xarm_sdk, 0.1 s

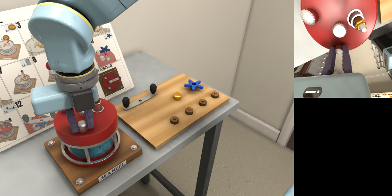R 486 374 131, 0 0 -100, -32 -95 0, 17. Camera 137 515 449, 62 -52 -59, -65 -76 -1
arm.set_servo_cartesian([485.8, 373.8, 130.5, -180.0, 0.1, -18.5])
arm.set_gripper_position(206)

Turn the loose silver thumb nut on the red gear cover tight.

arm.set_servo_cartesian([482.3, 374.7, 130.5, -180.0, 0.1, -46.2])
arm.set_gripper_position(0)
